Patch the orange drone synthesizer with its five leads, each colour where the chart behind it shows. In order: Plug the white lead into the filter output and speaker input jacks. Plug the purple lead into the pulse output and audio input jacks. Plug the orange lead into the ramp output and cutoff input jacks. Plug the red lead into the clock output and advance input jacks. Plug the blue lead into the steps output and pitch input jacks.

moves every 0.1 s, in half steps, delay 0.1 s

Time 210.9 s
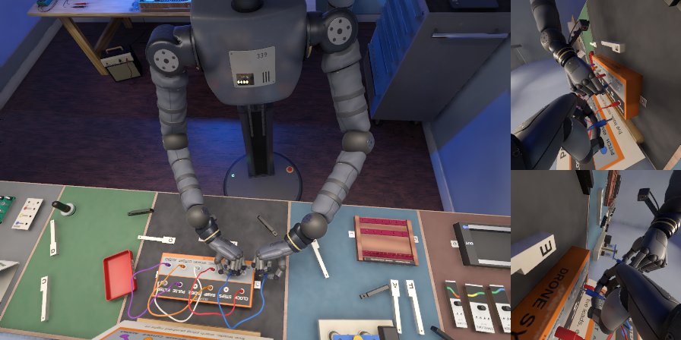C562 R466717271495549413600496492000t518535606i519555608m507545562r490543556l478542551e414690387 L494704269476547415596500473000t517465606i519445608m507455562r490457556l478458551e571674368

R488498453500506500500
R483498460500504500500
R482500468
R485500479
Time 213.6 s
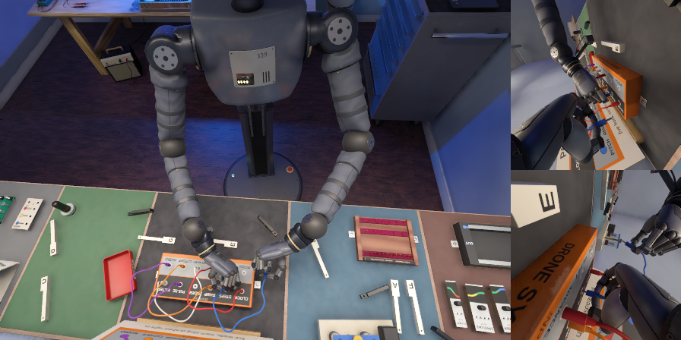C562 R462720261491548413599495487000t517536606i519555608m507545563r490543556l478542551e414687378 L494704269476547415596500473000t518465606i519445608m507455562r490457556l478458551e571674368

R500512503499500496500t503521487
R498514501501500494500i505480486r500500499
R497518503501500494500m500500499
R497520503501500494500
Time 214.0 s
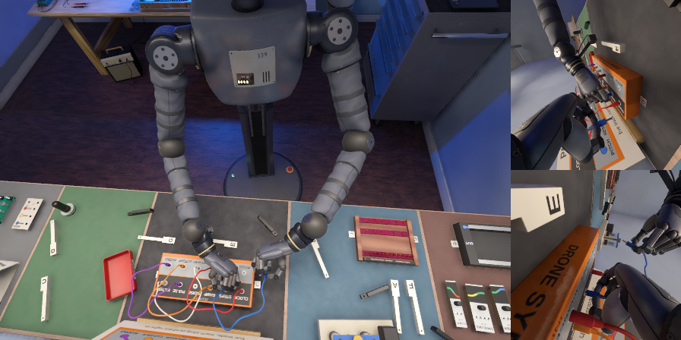C562 R462721261493548413599491487000t516536606i519556608m507545563r490543556l478542551e413686378 L494704269476547415596500473000t518465606i519445608m507455562r490457556l478458551e571674368

R497518500
R497518503
R497520503502498499500
R498520501
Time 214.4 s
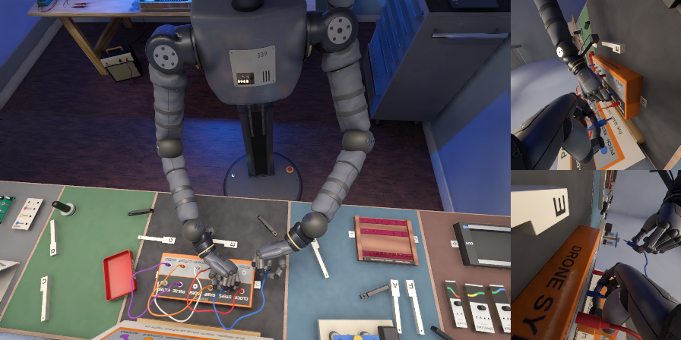C562 R461722261494548412599489487000t515537606i519556608m507545562r490543556l478541551e412686377 L494704270476547415596500473000t518465606i519445608m507455562r490457556l478458551e571674368

R498522501
hold
hold
hold
R500510503502500509500
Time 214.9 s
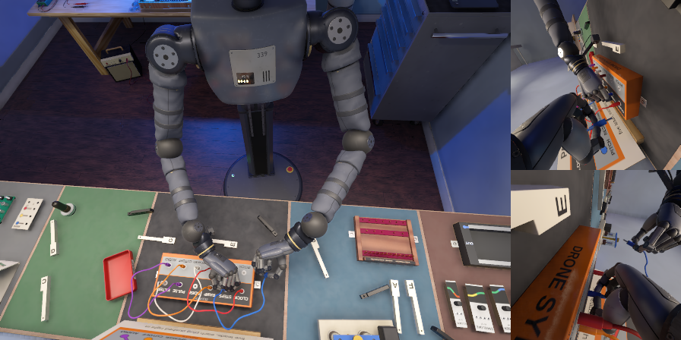C562 R461723261495548412598488488000t514537605i519556608m507545562r490543556l478541551e411685376 L494704270476547415596500473000t518465606i519445608m507455562r490457556l478458551e571674368

R503500503503500516500
R501498502t507520487
R501498502501500504500
R500498503
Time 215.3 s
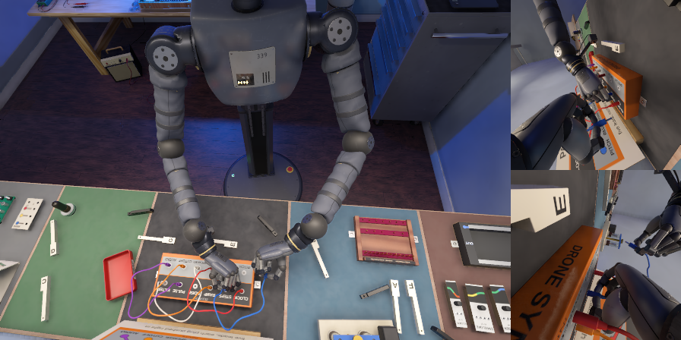C562 R462722261492548413599494487000t516537606i519556608m507545562r490543556l478541551e412686377 L494704269476547415596500473000t518465606i519445608m507455562r490457556l478458551e571674368

hold
hold
hold
R500502503
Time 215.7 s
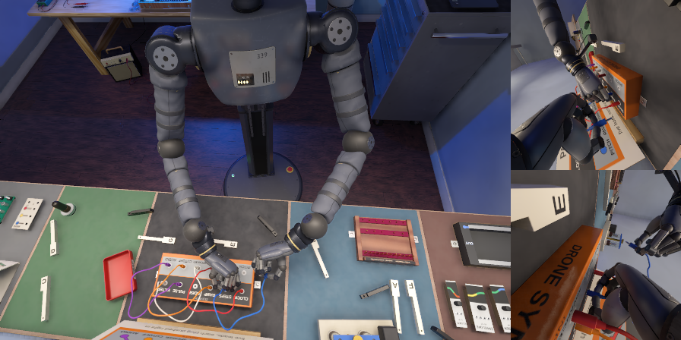C562 R462722261491548413599495487000t517537606i519555608m507545562r490543556l478541551e413686377 L494704269476547415596500473000t518465606i519445608m507455562r490457556l478458551e571674368

R500504503t504516491i504484490
Rt501506497i501494497
Rt500499500i500501500
R501502502t500498500i500502500
R501500504t501500500i500500499
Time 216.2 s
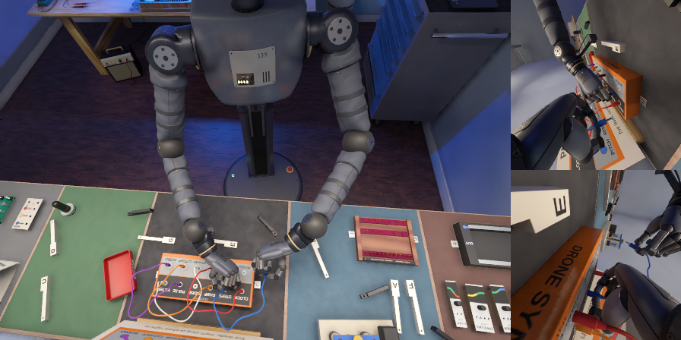C562 R462722261491548413599495487000t516536606i518556609m507545562r490543556l478541551e413686377 L494704269476547415596500473000t518465606i519445608m507455562r490457556l478458551e571674368

R503484523t501499500i500500499
R507466546500498500500t500494500i499507500m500499502r500499501l500499501 L497500503500502500500
R507448569500486503500t500490501i499512500m500499506r500500503l500499504 L481498515500508500500
R503434577498474504500t500490501i499510500r500499504l500499503 L465498526500514500500
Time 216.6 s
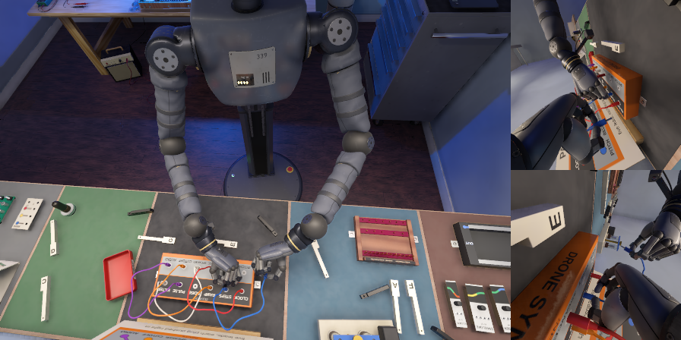C562 R462719266492549413599495488003t517534606i518559608m507545563r490543556l478541551e413688383 L493704269476547415596500472000t518465606i519445608m507455562r490457556l478458551e571674368

R487432570500466503500t500495500m500500506r500497504l501499506e410470522 L448498534502522499500
R467438558501466502500t501499499m500500506r500498505 L439500536502528499500
R448460547502470499500t500501499r500500504l501499504 L442500534502528499500
R438484538500476497500i500499500m500500503r500501503 L453502531502524499500
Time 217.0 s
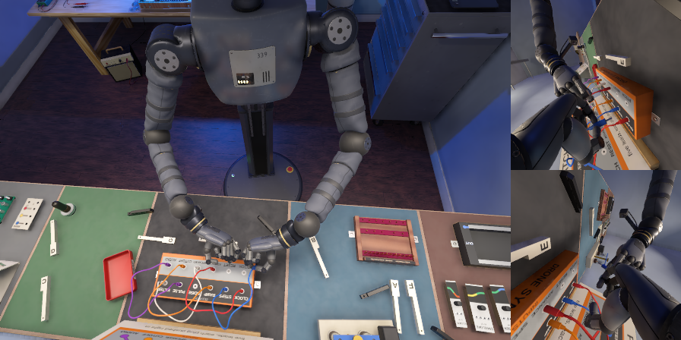C562 R460705281509548413600498509016t517525607i517569608m507544571r490540562l478539557e395683389 L483704276463548420591500458000t518465606i519445608m507455562r490457556l478458551e568674366

R449496526500486497500r500500502 L465500523500516500500
R467500516500492497500 L477500516500510500500
R482500507m500500501r500499501 L489500509
R491502502r500500501 L495500504503502500500
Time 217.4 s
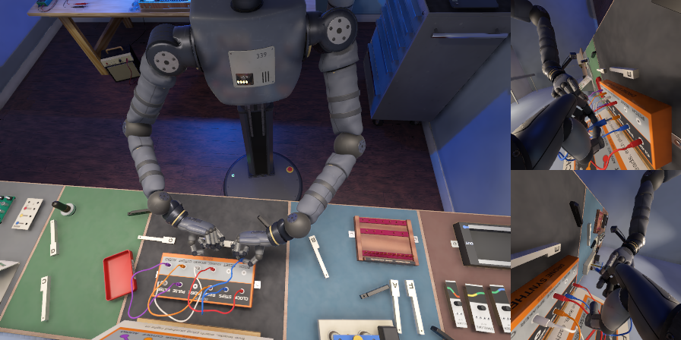C562 R451703288521548415598496522015t517526606i517568608m507544574r490541565l479539559e383676392 L474704282454548426585499447000t518465606i519445608m507455562r490457556l478458551e564674365

R496500501
L498500501500500500500
R498500501
L500500500
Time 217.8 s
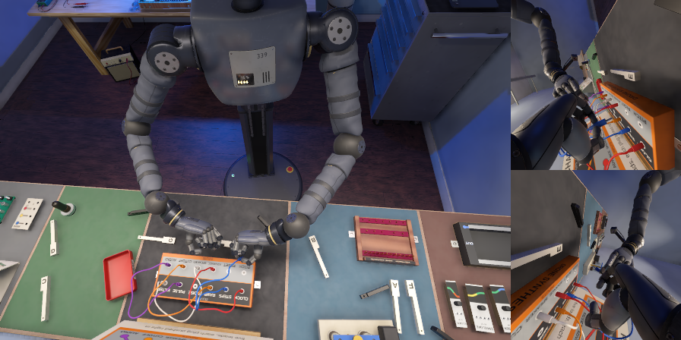C562 R449703288521548415597495522015t517526606i517568608m507544574r490540566l479539559e383675393 L473704282453549427584500446000t518465606i519445608m507455562r490457556l478458551e564674365

hold
hold
L502518499501494502500
L502538496501486504500
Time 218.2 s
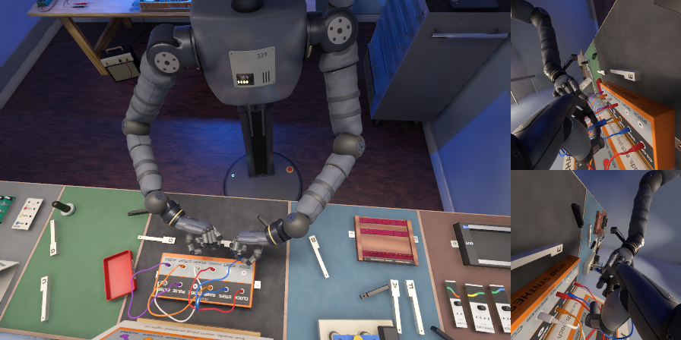C562 R449704288521548415597495522015t517526606i517568608m507544574r490540566l479539559e382675393 L474704282453549426584500447000t518465606i519445608m507455562r490457556l478458551e563674365

L502556490502476506500
L503558482503470507500
L500542469502474506500t500493497i501507496
L497520458503482503500t500492497
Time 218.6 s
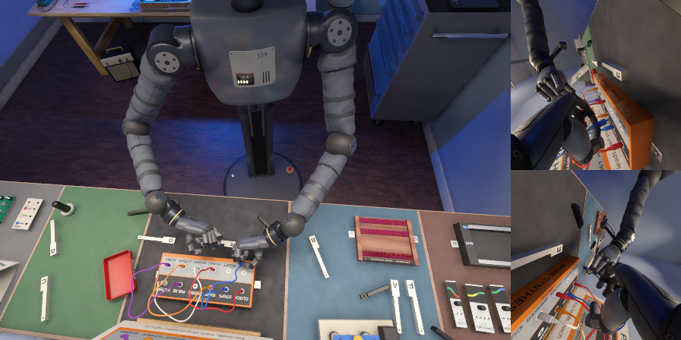C562 R449704288521548415597495522015t517526606i517568608m507544574r490540566l479539559e383675393 L475716279465549420593505462000t518465606i519445608m507455562r490457556l478458551e559679369

L495506465501490502500t501491496i502509495
L497500477t500493497i501507496
L500498487t500494497
L501498494
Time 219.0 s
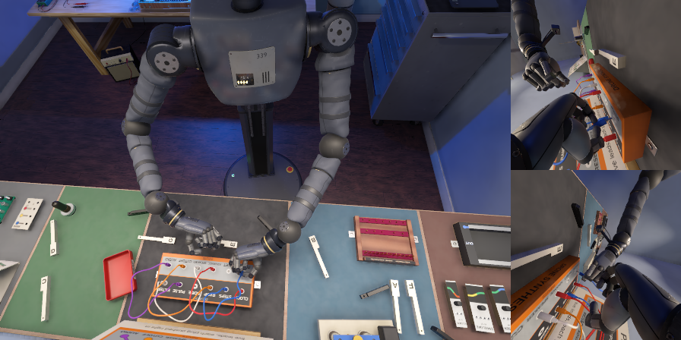C562 R449704288521548415597495522015t517526606i517568608m507544574r490540566l479539559e383675393 L474717272469549418595507468000t518465606i519445608m507455562r490457556l478458551e553678367

L500500497
hold
hold
hold
hold
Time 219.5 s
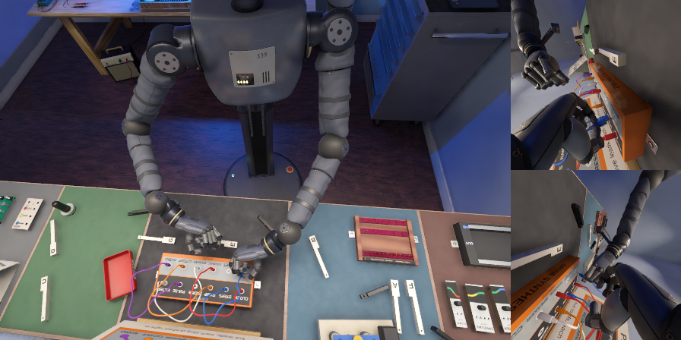C562 R449704288521548415597495522015t517526606i517568608m507544574r490540566l479539559e383675393 L474717271469549418595506468000t518465606i519445608m507455562r490457556l478458551e552678366

L501504502
L501508502
L498510501
L498508501
L502504506
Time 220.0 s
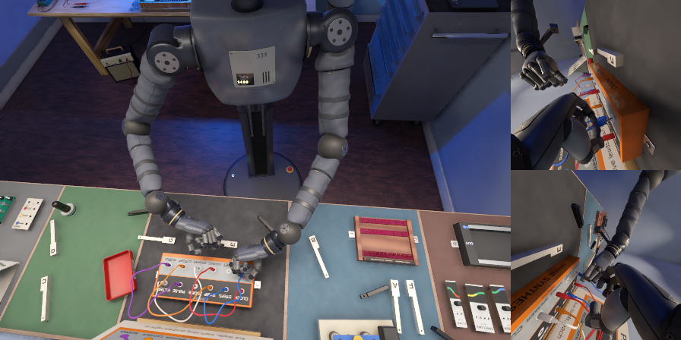C562 R449704288521548415597495522015t517526606i517568608m507544574r490540566l479539559e383675393 L474718271469549418595506468000t518465606i519445608m507455562r490457556l478458551e552678367

L504502512e515502503
L506502513
L506504513
Lt501492496i502508495
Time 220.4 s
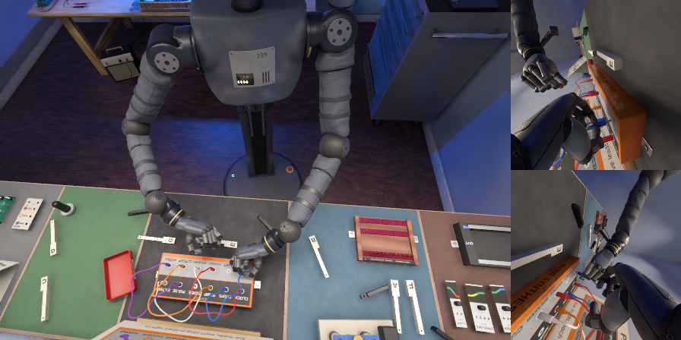C562 R449704288521548415597495522015t517526606i517568608m507544574r490540566l479539559e383675393 L474719273469548418595506468000t517465606i519445608m507455562r490457556l478458551e554678368

L501502504t502491496i502509495
Lt502489495i502510494
Lt502488494i502512492
Lt502487493i502513491
